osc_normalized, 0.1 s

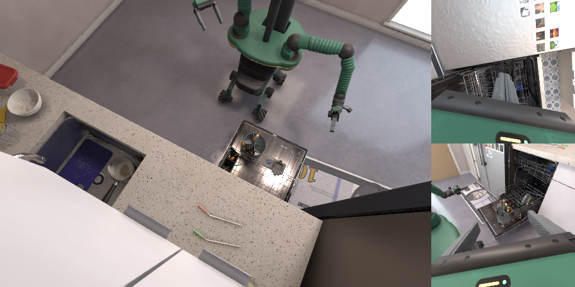R 372 -244 994, 42 74 -52, 90 -40 16, 110. L 408 678 612, 99 17 -4, 10 -39 92, 0. Base. Camera 1317 293 2000, -30 -16 -94, -49 87 1

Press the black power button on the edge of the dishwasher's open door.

[0.000, 0.000, 0.000, 0.000, 0.000, 0.000, -1.00, -0.016, -0.082, -0.088, -0.200, -0.040, -0.009, 0.91, 0.000, 0.000, 0.000]
